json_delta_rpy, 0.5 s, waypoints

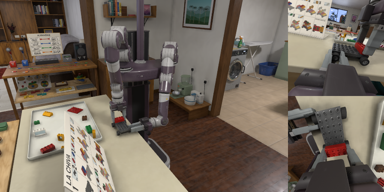R 227 -302 52, 0 0 -100, -3 -100 0, 63. L 326 -258 22, -2 -100 1, -100 2 -1, 27. Base. Camera 1192 -638 662, -80 43 -41, 47 88 1

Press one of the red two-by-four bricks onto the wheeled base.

{"right": {"position": {"x": -0.1, "y": -0.1, "z": -7.0}, "rotation": {"roll": 0.2, "pitch": 0.3, "yaw": -0.4}, "grip": 0.56}, "left": {"position": {"x": 0.2, "y": -0.7, "z": -0.9}, "rotation": {"roll": 0.2, "pitch": -0.1, "yaw": 0.4}, "grip": 0.00}, "base": {"forward": 0.1, "left": -0.1, "turn_left": 0.0}}
